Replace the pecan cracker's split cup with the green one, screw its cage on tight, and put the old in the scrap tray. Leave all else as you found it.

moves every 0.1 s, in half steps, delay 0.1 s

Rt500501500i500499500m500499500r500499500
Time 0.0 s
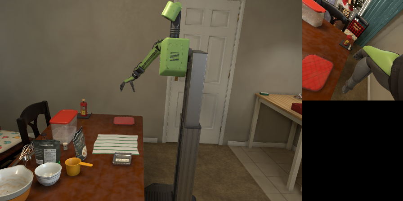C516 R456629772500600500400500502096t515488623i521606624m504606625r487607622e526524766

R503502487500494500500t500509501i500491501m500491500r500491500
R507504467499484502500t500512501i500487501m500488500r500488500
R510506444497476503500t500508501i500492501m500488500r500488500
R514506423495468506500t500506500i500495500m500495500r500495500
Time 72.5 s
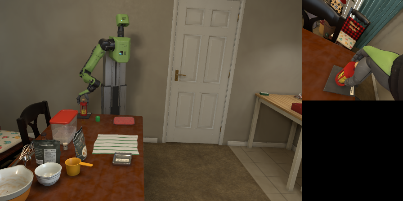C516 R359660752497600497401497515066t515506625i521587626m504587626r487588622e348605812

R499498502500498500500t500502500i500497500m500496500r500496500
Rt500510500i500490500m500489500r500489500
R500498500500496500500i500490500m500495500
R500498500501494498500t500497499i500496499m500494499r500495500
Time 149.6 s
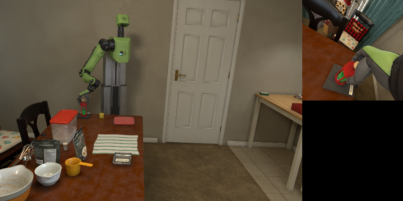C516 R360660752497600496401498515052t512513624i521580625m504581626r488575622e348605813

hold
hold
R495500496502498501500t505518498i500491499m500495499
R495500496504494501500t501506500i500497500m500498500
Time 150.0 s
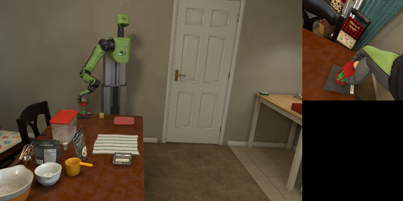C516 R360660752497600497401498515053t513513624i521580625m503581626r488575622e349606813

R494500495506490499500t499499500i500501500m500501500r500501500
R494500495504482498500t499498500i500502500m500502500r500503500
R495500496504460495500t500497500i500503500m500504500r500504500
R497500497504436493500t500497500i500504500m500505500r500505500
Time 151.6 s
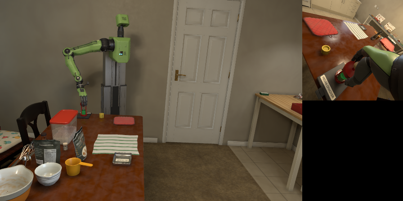C516 R361661753499600502556502417066t515506624i521587626m504587625r488588622e313556805

hold
hold
Rt500504500i500497500m500496500r500496500
R500500500500502500500t500511500i500489500m500489500r500489500
R500498500499504502500t500507500i500497500m500498500r500495500
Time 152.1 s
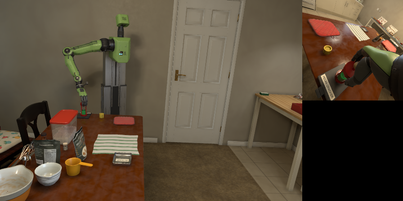C516 R361660753499600502556502417062t515508624i521585626m504585625r488585622e313556805

R502498501499506502500t500499500i500499500m500498500r500498500
R503500500502516501500t501506500i500496500m500498500r500496500
R503500497503534503500t501516498i500490499m500494499
R501500496502562501500t502526496i500485498m500492499
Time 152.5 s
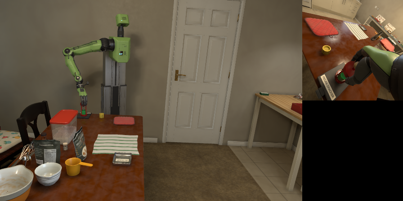C516 R361660753498600502547503412054t515511625i521580626m504581625r488578622e313558807

R499500494500588500500t502527495
R497500495499600502500t502528495i499485498m500491499r500497500
R497500495499602502500
R497500495500594500500
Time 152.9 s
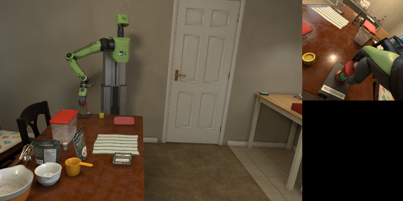C516 R361660753500600503473503404052t516513625i522579626m504580625r488574622e319576820

R497500495501582498500t500528494
R497500495500568500500
R497500497502556501500
R497500497502550501500
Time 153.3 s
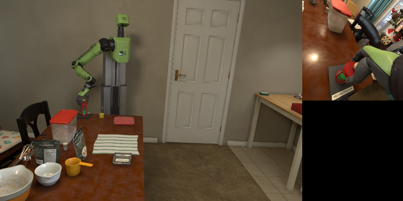C516 R361660752503600503431504428052t513512624i522578626m504580625r488574622e330591822

R496500499500546500500t505528495i499487498
R496500499499544502500t507527495i499489498m500492498
R497500500500544503500t508525496i498490498m500493498
R497500500500544503500t509524496i498491498
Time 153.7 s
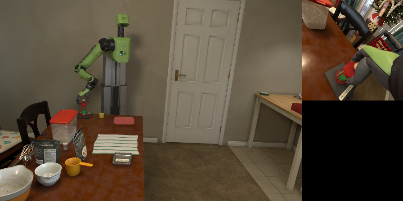C516 R361661752503600501409503459052t510511624i522577626m505580625r488574622e337598820

R497500500500542503500t510523497i498492499m499494499r500498499
R497500500500526503500t513524497i498491499m499493499r500497499
Rt514527496i498489498
R499500494500504500500t515526496
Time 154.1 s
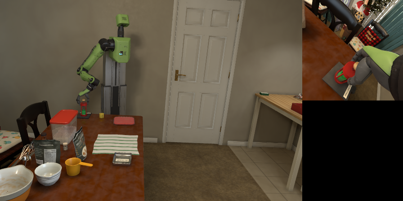C516 R360660752502600501403502476052t508511624i522578626m504578625r488572621e341601818

Rm500495499r500501500
Rt512519498i499492499m500496499r500501500
Rt504506500i500497500m500499500r500501500
Rt500499500i500501500m500501500
Rt500498500i500502500m500502500r500502500
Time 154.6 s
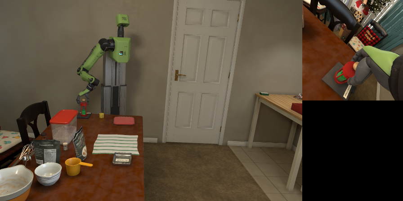C516 R360660752502600501403502477053t508510624i522578625m504579625r487572621e341601818

R501500496500500500500t501498500i500504500m500504500r500503500
Rt501497500i500505500m500505500r500504500
R501498498t505490500i500512500m500511500r500517501
R501490498500494500500t506489500i499513500m500512500r500519501
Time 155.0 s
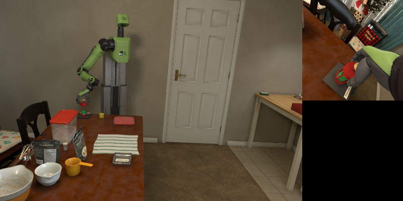C516 R360660752502600501403502477066t509505624i522585626m504586625r487580622e341601817

R503482497499486502500t505493500r500515500
R500474500500474503500t503498501r500507499
R502470504502464504500
R510464503502452504500t501501500m500501500r500501500
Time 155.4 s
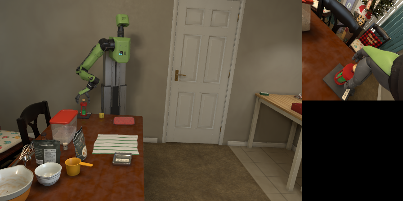C516 R360656751500600501407501463082t514497624i521594626m504594625r487595621e336597818

R520462501503442503500t501501500
R537466499504434501500
R555474499504430498500
R569490504504430495500
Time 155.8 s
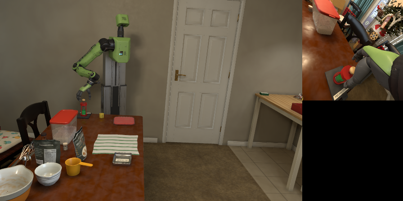C516 R368647751497600503439501421081t515498625i521594626m504595625r487595622e329590819

R578506512504430493500
R588516512500430490500
R595524510496432492500
R596544509495440493500
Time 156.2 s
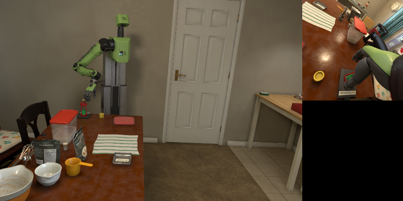C516 R384649753500600504481504402081t515498625i521594626m504595625r487595622e334595827

R589564508494450492500
R563578508495462496500
R536582506497476500500
R516574505499484502500
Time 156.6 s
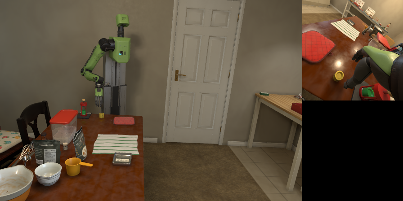C516 R400666754501600500518500402081t515498625i521594626m504595625r487595622e350606836

R505556504500490503500
R502532501
R502512501500498500500
R502502501
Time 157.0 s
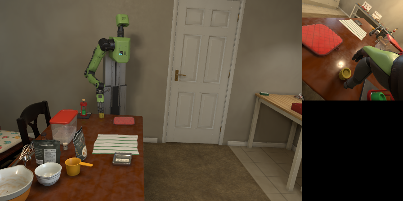C516 R401674755500600501522501403081t515498625i521594626m504595625r487595622e354608837

hold
hold
R500514500t500503500i500496500m500496500r500496500
R500528503500498500500t500511500i500489500m500488500r500488500
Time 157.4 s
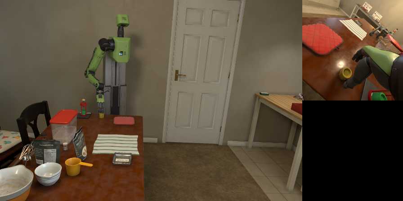C516 R401676755500600500523501403077t515500625i521592626m504593625r487593622e354608837

R500536503500496500500t500511500i500489500m500488500r500488500
R502538501t500510500i500491500m500494500r500495500
R500532500t500503500m500495500r500496500
R500524500t500503500m500497500r500497500
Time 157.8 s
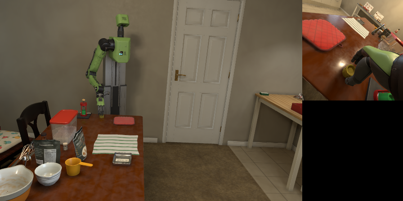C516 R401683755500600500525500403056t515511625i521581626m504583625r487584622e357610837

R500514500500498500500t500501500i500499500m500499500
Rt501510499i500494499m500498499
R500502500500500500500t500502500i500498500m500499500
Ri500501500
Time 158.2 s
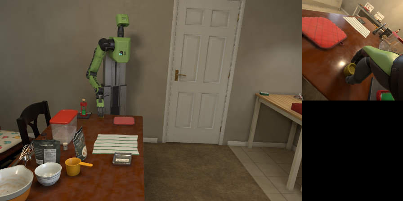C516 R401685755500600500525500403048t515516624i521578625m504580625r487581622e358610837

R500500500
hold
Rt500504500i500495500m500496500r500496500
Rt500512500i500488500m500488500r500488500
R500498500i500488500m500488500r500488500
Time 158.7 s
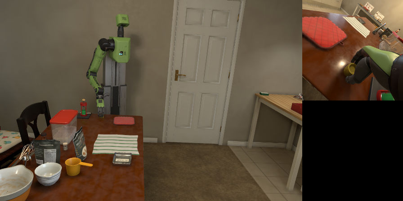C516 R401685755500600500525500403046t515516625i521577625m504578625r487579622e358610837

Rt500503500i500498500m500499500r500493500
Rt501508498i500497499m500500499r500497500
Rt501515496i500494498m500499498
Rt501516496i500490498m500496499
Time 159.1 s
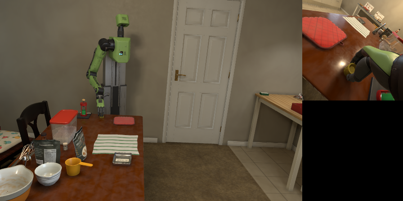C516 R401684755500600500525500403035t515523624i521572626m504572625r487569622e358610837

Rt501516496i499488497m500494498r500498500
Rt501515497m500493499r500498500
hold
hold
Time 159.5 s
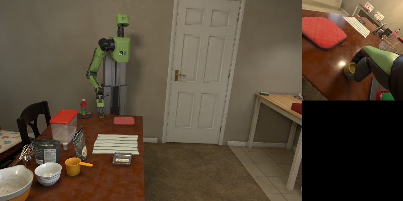C516 R401684755500600500525500403033t515523624i521572625m503571625r487567622e358610837

R500498500
R500496500
R500488500
R500476500500502500500
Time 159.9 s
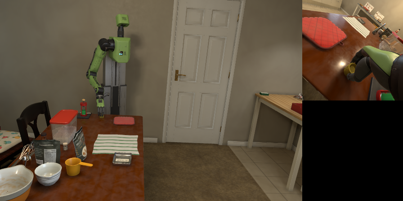C516 R401683755500600500525500403033t515523624i521571625m503571625r487566622e358610837

R503456497
R509442489500504500500
R531442466500504500500
R552450439500504500500
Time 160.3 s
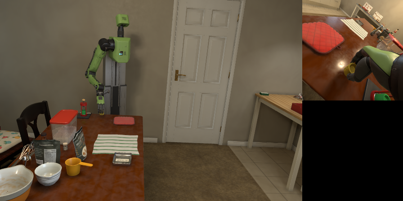C516 R404672751500600500523500403033t515523624i521571625m503571625r487566622e357610835

R569468422
R576482413500498500500
R573488417500496500500
R561490428500494500500
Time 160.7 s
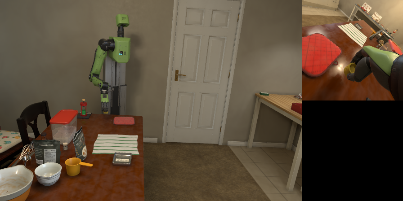C516 R418667736500600500523500403033t515523624i521571625m503571625r487566622e374616820

R547492445
R533494460498496499500
R518496478
R508498491
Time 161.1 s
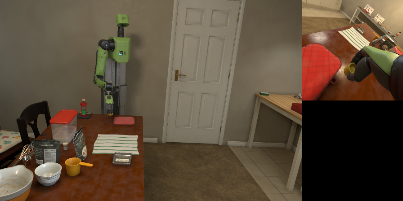C516 R427666724500600500526500403033t515523624i521571625m503571625r487566622e383617811

hold
hold
hold
B500500502
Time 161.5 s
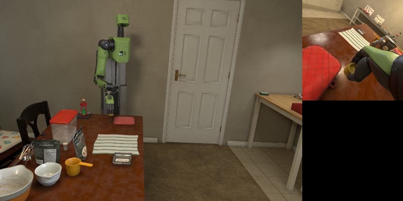C516 R427666724500600500526500403033t515523624i521571625m503571625r487566622e383617811

B500500507
B499500514
B498500522
R502498501 B498500530
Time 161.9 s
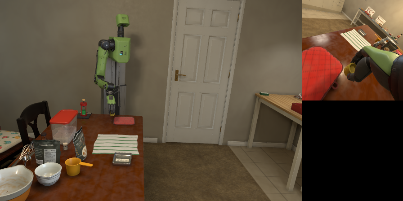C516 R434666725500600500531500405033t515523624i521571625m503571625r487566622e385617810

B498500537
B498500543
B497500550
R503500500 B497500556
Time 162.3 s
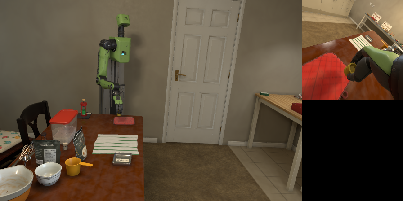C516 R450666728500600500542500409033t515523624i521571625m503571625r487566622e391617807

B497500561
B497500565
B496500570
B496500574
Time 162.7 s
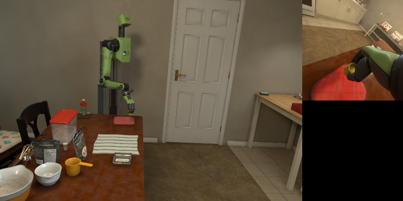C516 R478666740500600500562500421033t515523624i521571625m503571625r487566622e402617803

B496500577
B495500579
B495500581
B496499582
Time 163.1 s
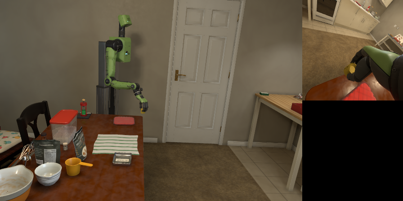C516 R502666756500600500577500436033t515523624i521571625m503571625r487566622e415617802

B496499582
R502500501 B495499582
B495499580
B496499578
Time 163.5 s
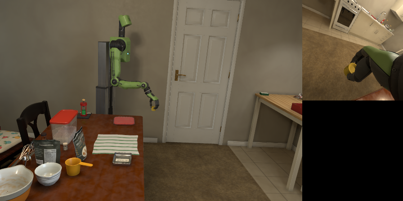C516 R524666781500600500591500457033t515523624i521571625m503571625r487566622e429617804

B496499576
B496499573
B496499569
B497499564
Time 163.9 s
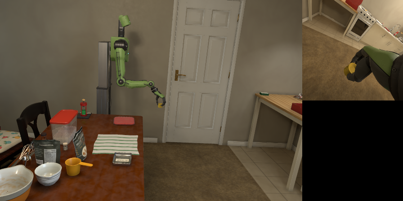C516 R538666808500600500598500479033t515523624i521571625m503571625r487566622e440617808

B497499559
B497500554
R498500499 B497500548
B498500541
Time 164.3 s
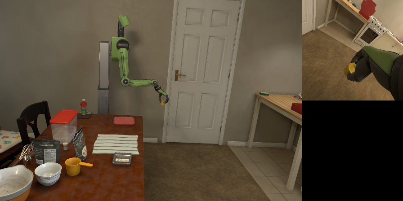C516 R545666831500600500600500497033t515523624i521571625m503571625r487566622e448617813

B499500535
B499500528
R500500500 B499500521
B499500513
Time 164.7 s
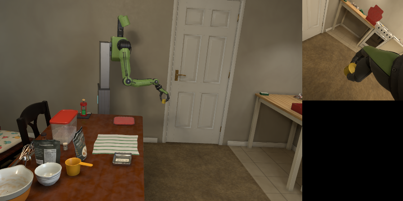C516 R546666842500600500600500505033t515523624i521571625m503571625r487566622e452617817

R498498499
B502500499
R500500500 B505500495
B508500492
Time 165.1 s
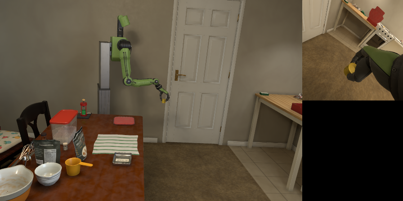C516 R547666841500600500600500505033t515523624i521571625m503571625r487566622e452617817

B512499489
B516499485
B519499483
B522499481
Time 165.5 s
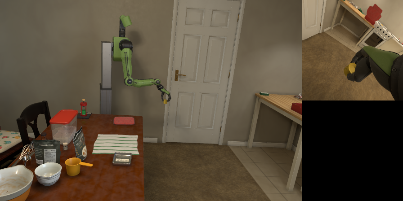C516 R552666837500600500600500500033t515523624i521571625m503571625r487566622e456617817

B525499478
R501500498 B529499474
B533499471
B535499468
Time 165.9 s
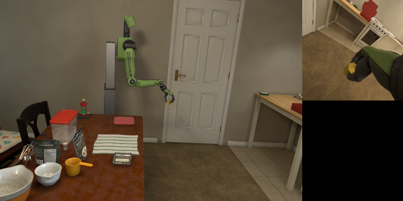C516 R561666828500600500600500492033t515523624i521571625m503571625r487566622e465617816

B538499464
B542498459
B545498456
B547498455
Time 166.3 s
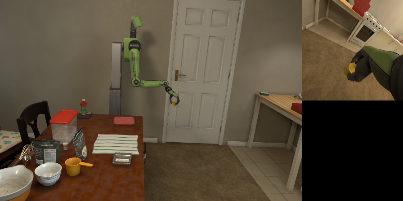C516 R575666812500600500597500478033t515523624i521571625m503571625r487566622e476617814

B550498453
B552497449
B555497446
R498500499 B557497445
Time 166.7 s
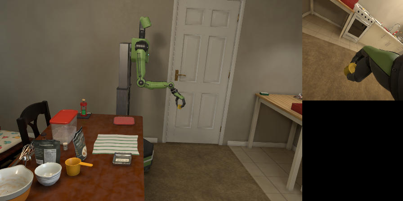C516 R586666794500600500593500464033t515523624i521571625m503571625r487566622e490617809

B559497443
B562496440
R500500497 B564496439
B565496438
